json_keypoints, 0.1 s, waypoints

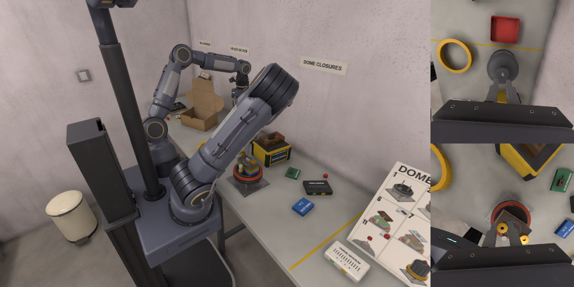R 371 -40 1013, 1 0 -100, 63 -78 0, 24. L 566 228 1069, 0 0 -100, 100 0 0, 16. Base. Camera -90 -644 1548, 40 74 -54, 86 -51 -7
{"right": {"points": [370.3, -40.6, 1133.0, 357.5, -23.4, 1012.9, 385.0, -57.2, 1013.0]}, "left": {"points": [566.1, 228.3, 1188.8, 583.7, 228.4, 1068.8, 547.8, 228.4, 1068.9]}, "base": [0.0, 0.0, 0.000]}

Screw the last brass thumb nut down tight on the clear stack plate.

{"right": {"points": [371.0, -39.8, 1126.2, 364.8, -32.2, 1006.2, 377.9, -48.3, 1006.3]}, "left": {"points": [565.9, 229.1, 1188.3, 583.8, 229.2, 1068.3, 547.8, 228.7, 1068.4]}, "base": [0.1, 0.4, 0.000]}
